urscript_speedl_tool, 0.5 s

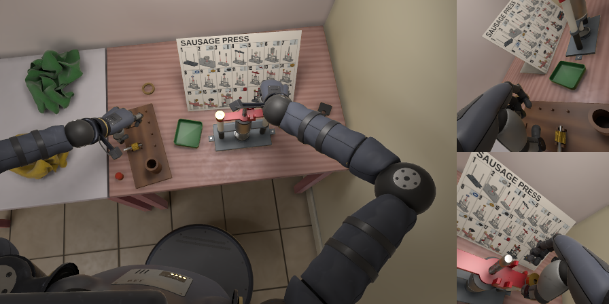R 106 887 396, 0 100 -1, 6 1 100, 40, tips 10 14 125, 23 69 126, 6 69 125, -10 40 66, -22 39 60. L -316 976 340, 0 100 0, -60 0 -80, 21, tips 17 -22 107, 17 -71 108, 7 -44 74, -10 -40 66, -22 -39 59. Base. Camera 1869, 0 96 27, 100 0 0

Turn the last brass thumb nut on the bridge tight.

speedl(in_tool([-0.073, -0.069, 0.001, 0.00, 0.00, 0.00]), a=5) # right
rq_move(178) # right
set_thumb([-0.001, -0.004, 0.001]) # right
set_index([0.000, 0.000, 0.000]) # right
set_middle([0.000, 0.000, 0.000]) # right
set_ring([0.000, 0.000, 0.000]) # right
set_little([0.000, 0.000, 0.000]) # right
speedl(in_tool([0.000, 0.000, 0.000, 0.00, 0.00, 0.00]), a=5) # left
rq_move(201) # left
set_thumb([0.000, 0.000, 0.000]) # left
set_index([0.000, 0.000, 0.000]) # left
set_middle([0.000, 0.000, 0.000]) # left
set_ring([0.000, 0.000, 0.000]) # left
set_little([0.000, 0.000, 0.000]) # left
set_base([0.000, 0.000, 0.007])
